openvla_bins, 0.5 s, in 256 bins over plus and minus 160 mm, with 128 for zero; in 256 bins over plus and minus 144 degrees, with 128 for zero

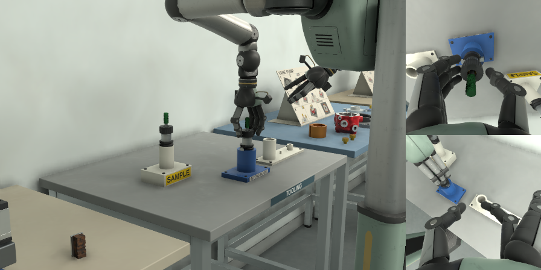R 315 -129 1759, -74 65 18, 4 -22 97, 28, tips 0 -23 144, 23 103 129, 0 22 146, -23 102 130. L 144 -13 1650, -1 97 22, -76 14 -64, 47, tips 0 33 145, 23 -31 147, 0 -31 147, -23 -30 147. Base. Camera 1369, 0 -97 -22

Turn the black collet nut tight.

128 128 128 128 128 128 56 128 128 128 128 128 128 128 128 128 128 128 128 129 129 126 128 81 117 51 128 121 126 128 131 128 128 131 128 128 132 127 128 128 128
